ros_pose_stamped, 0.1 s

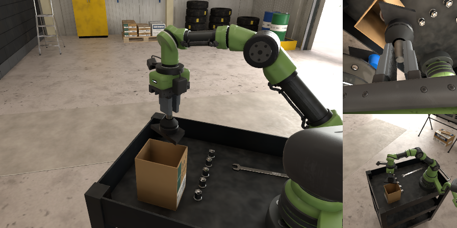R 386 43 1149, 0 0 -100, -30 -95 0, 14. Camera 88 532 1445, 45 -75 -48, -85 -52 2
pose: {position: {x: 0.3857, y: 0.0427, z: 1.1494}, orientation: {x: 0.988, y: -0.151, z: -0.001, w: 0.002}}
gripper: {position: 0.0142}

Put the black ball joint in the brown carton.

pose: {position: {x: 0.3744, y: 0.0802, z: 1.1410}, orientation: {x: 0.997, y: -0.076, z: -0.002, w: 0.000}}
gripper: {position: 0.0000}
